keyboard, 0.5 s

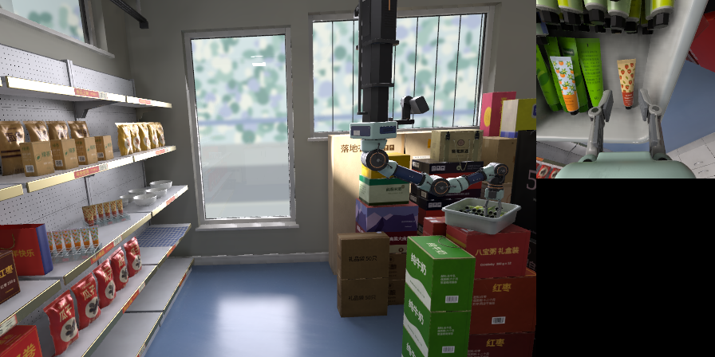R 1148 525 1524, -3 100 -2, 66 0 -75, 42. Base. Camera 1517, -1 19 98, 100 4 0

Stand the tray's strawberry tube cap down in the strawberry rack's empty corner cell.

> d2 f41 q1
